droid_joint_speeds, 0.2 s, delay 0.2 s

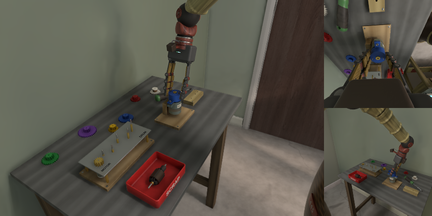R joints 36 36 37 58 21 58 58, 626 -330 116, 9 31 -95, -96 28 0, 48. Torso joints 260. Camera 440 419 550, 26 -80 -55, -96 -29 -3

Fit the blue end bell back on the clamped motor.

[0.00, 0.00, 0.00, 0.00, 0.00, 0.00, 0.00, 0.70, 0.000]
